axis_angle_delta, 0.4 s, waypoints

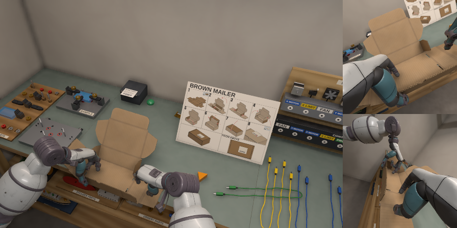R 723 -144 57, 11 28 -95, 32 90 30, 24, tips 21 27 153, 22 89 155, 9 54 93. L 700 94 28, -11 -21 -97, -99 1 11, 43, tips 24 -15 153, 21 -102 154, 9 -54 93. Base. Camera 195 -451 1009, 69 26 -68, 38 -92 3

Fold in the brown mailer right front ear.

right position: -7.2 -2.8 -0.2; rotation: 0.69 0.11 -0.71 0.9; thumb: 0.0 0.0 0.0; index: 0.0 0.0 0.0; middle: 0.0 0.0 0.0
left position: 0.0 0.0 -1.0; rotation: 0.00 1.00 -0.03 1.7; gripper: 4.5; thumb: 0.0 0.0 0.1; index: 0.0 -0.5 0.0; middle: 0.0 0.0 0.0
base: 0.0 0.0 0.0
